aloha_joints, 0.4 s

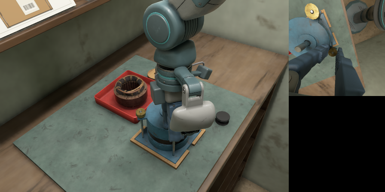R joints 23 28 114 7 45 -57, 468 -166 120, -6 11 -99, -48 86 13, 23. Torso joints 248. Camera 412 180 545, 25 -70 -66, -96 -28 -6
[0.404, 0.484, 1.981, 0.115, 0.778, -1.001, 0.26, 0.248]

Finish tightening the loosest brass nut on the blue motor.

[0.426, 0.456, 2.036, 0.230, 0.663, -0.285, 0.00, 0.248]
